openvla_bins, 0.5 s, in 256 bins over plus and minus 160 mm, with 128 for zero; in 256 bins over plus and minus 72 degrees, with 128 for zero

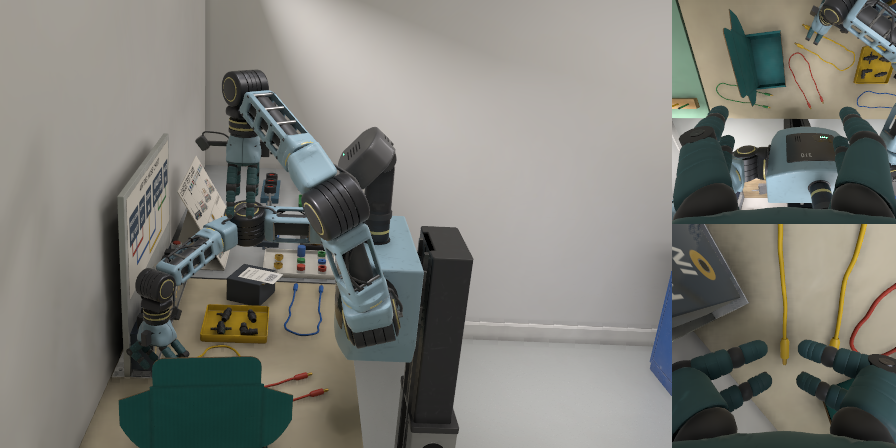R -415 343 1760, -6 93 35, 93 18 -33, 25, tips 19 -22 108, 19 20 108, -19 20 108, -19 -20 108. L -182 -46 1475, -6 93 35, -3 -36 93, 112, tips 19 66 131, 19 -66 131, -19 -66 131, -19 66 131. Base. Camera 1032, 6 -93 -35

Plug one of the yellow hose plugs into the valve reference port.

128 134 131 128 128 128 60 128 128 128 128 128 128 128 128 128 128 128 128 128 128 128 128 128 128 255 128 128 128 128 128 128 128 128 128 128 128 128 128 128 128
